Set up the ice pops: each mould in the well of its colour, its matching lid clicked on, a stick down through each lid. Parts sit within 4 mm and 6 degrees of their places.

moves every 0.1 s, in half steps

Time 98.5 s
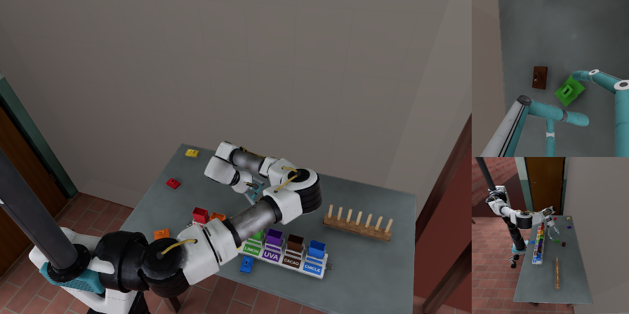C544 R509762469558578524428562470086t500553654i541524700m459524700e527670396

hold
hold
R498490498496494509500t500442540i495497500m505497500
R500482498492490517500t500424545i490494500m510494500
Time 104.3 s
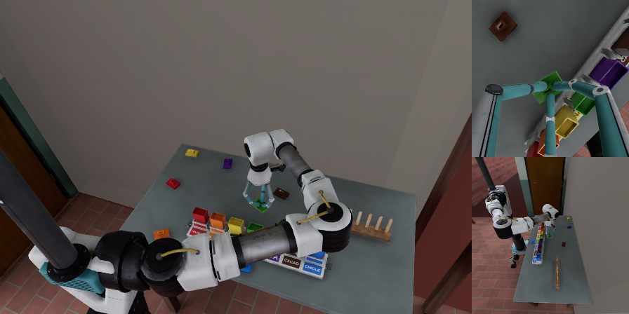C544 R502748445501600501472501404011t500487698i509505698m489506698e539668366

R472462402500456502500
R472474400500456502500
R473488408500454500500
R479504428498454500500
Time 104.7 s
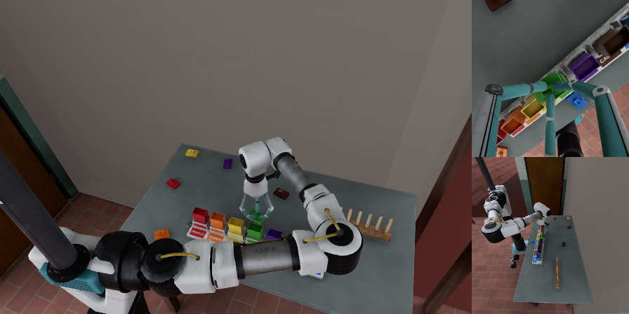C544 R498744430500600501497501400011t500487698i509505698m489506698e541669353

R484516450498456500500
R491516474498470502500
R495510487498482502500
hold
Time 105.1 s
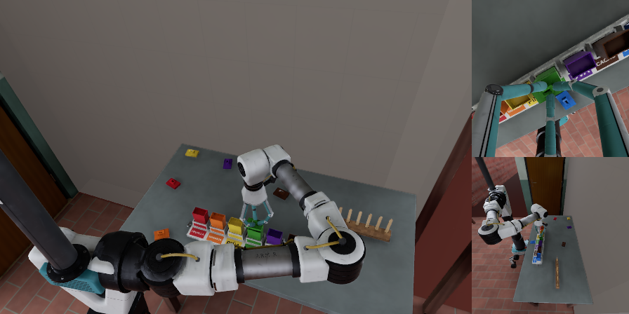C544 R497747425500600500514500401011t500487698i509505698m489506698e541670348

hold
hold
R498508498502504500500m513491495
R500516498502506502500
R500522498
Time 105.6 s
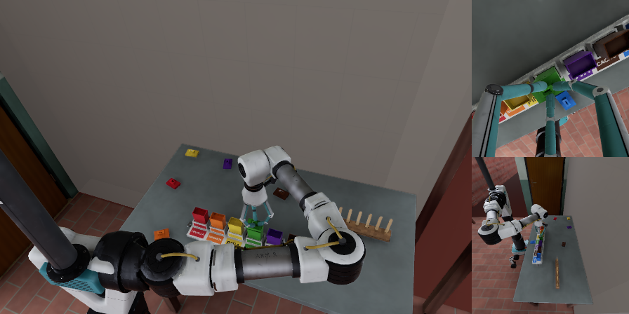C544 R497748425499600500513500401011t500487698i509505698m489506698e541670348

R498522498
R498522498
R496522499
R498524500
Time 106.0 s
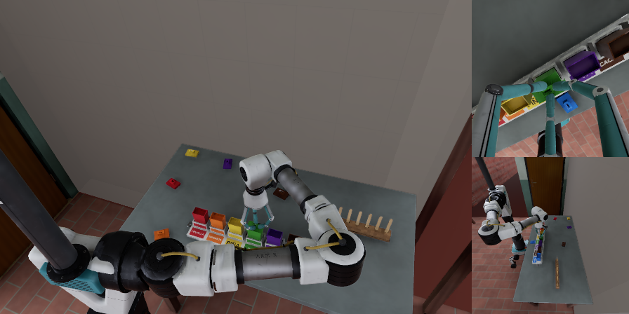C544 R497752425498600500512501401011t500487698i509505698m489506698e541671348

R496524499
R498528500
R498530500m512490495
Ri488493496m512492495
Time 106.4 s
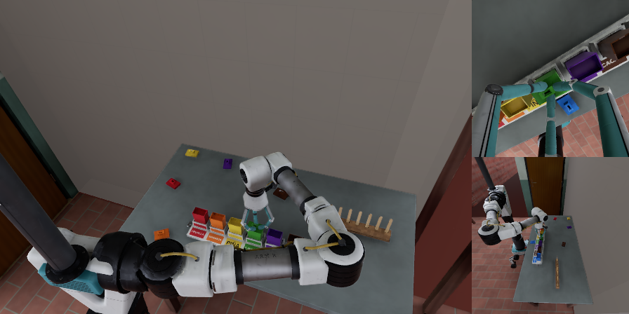C544 R497754425498600501512501401010t500488698i509506697m490507697e541671348

R497522497
R497504497
R497484495
R497464497
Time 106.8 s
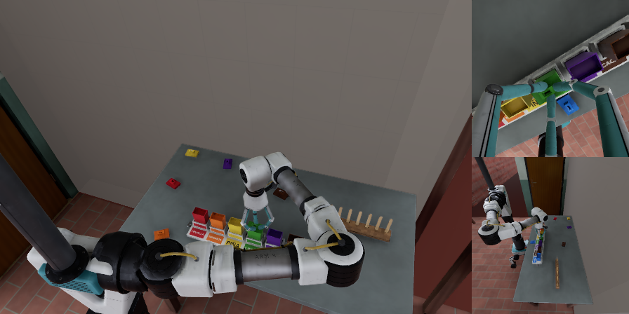C544 R497753425498600501512501401011t500488698i509506697m490507697e541671348

R497450497
R497454497
hold
R497486497
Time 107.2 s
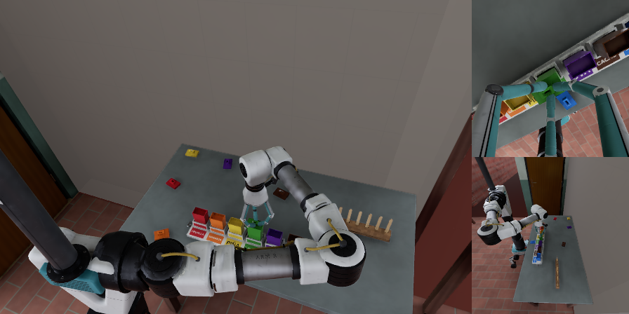C544 R497747425498600500512501401011t500487698i509505698m490507698e541670347

hold
hold
hold
R497516497502500500500
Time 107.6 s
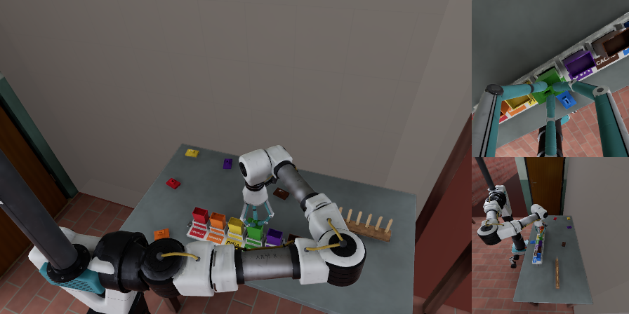C544 R497747425498600500512501401011t500487698i509505698m490507698e541670347

R498532498504502501500
R498540498
R498532498
R498518500502500498500
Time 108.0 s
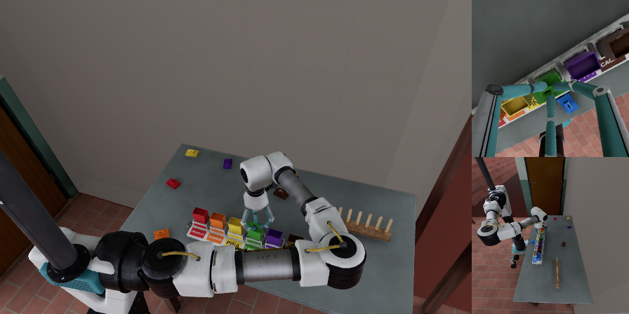C544 R497753425498600502511502401011t500487698i509505698m490507698e541671346

R496506499
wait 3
Rt500505498i494496498m507496498
R498498498t500499500i500500501m500500501
R498496500i501500500m499500500
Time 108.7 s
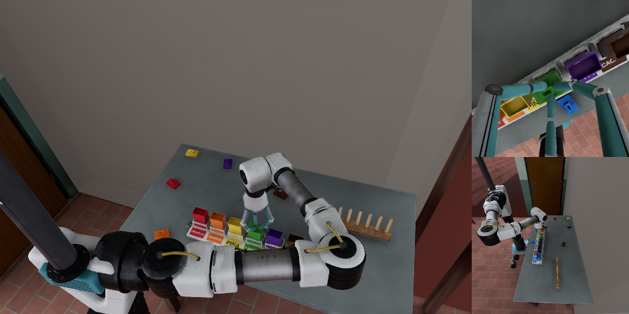C544 R497753425498600503511503401013t500486698i510506698m489508699e541672346

R498492500t500498500i501501499m499500499
R498478500t500498500i502501499m498501499
R493462503t500498500i502501500m498501500
R472452518500494500500t500495501i507504501m495503501
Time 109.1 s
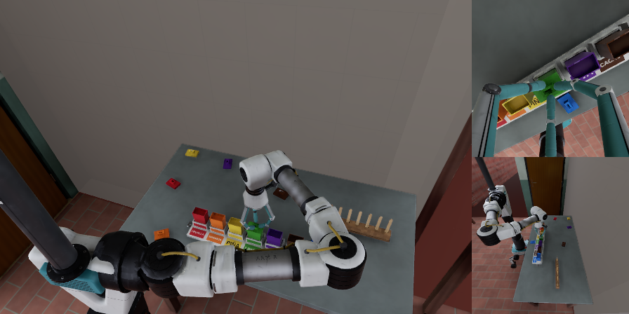C544 R497750425498600503511503401018t500484698i512507698m487509698e541671346

R447452540500486500500t500495501m495502501
R418466566500480500500t500496501i506503501
R401482581498478500500t500498500m497501501
R391498589498478500500t500498500i502501501
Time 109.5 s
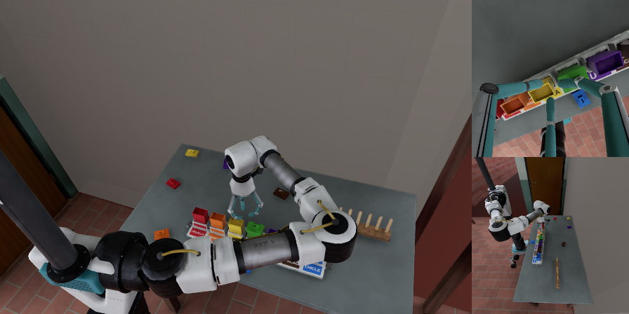C544 R485745436498600502522502402030t500479699i518511699m481511699e540670361

R389504591500476500500t500499500
R389510591500476500500
R389512591500476500500
R387514590500476498500e435458633
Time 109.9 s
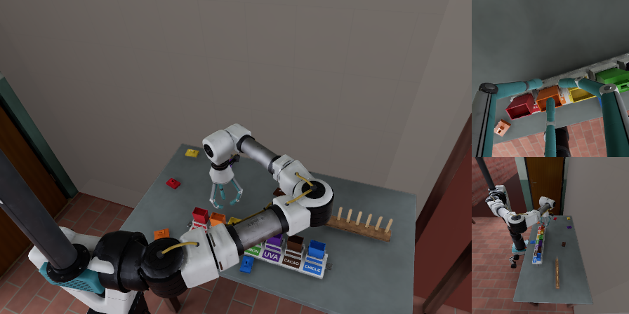C544 R467747451498600500535501406032t500478699i519511699m481511700e532670385

R389516591502476498500
R391516591502476498500
R391518589502476500500
R391520589500476500500
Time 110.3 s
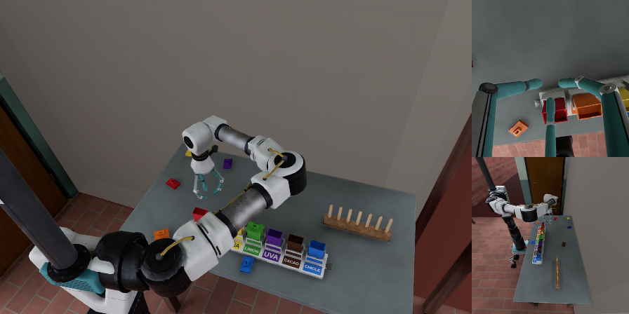C544 R450750466499600500547501412032t500478699i519511699m481511700e519665407

R389522589500476500500
R389524589502476500500
R389526589502476500500e391518587
R391528589502476500500
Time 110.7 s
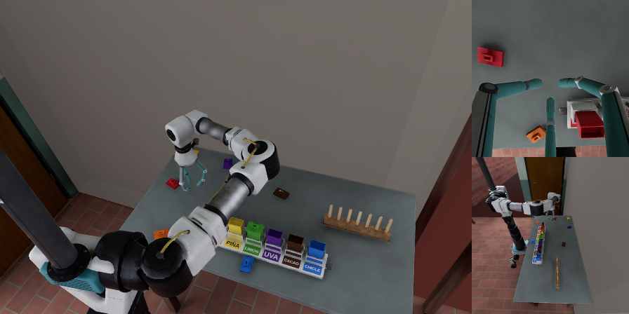C544 R432754481499600500559500419032t500478699i519511699m481511700e502668423

R391528589502476498500
R391532587502476498500
R394534586502476498500
R401536579502476500500
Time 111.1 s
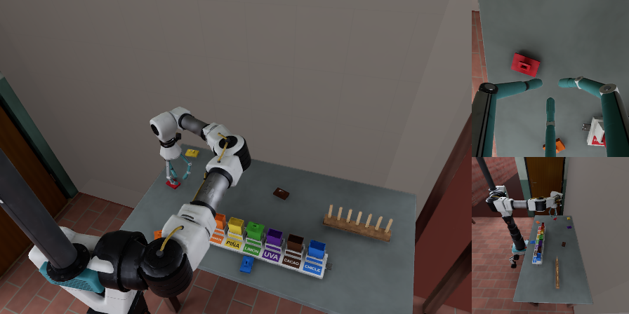C544 R415760496500600499569500428032t500478699i519511699m481511700e481672435

R414536570502476500500
R434538551502476500500
R454534535502478498500
R473524519
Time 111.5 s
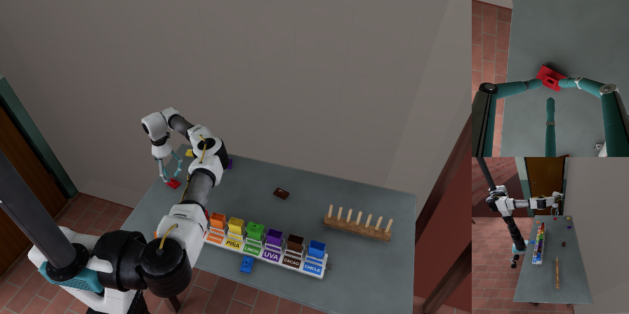C544 R404766504500600499578499438032t500478699i519511699m481511700e465677440

R488510508502492500500
R496502501
hold
hold
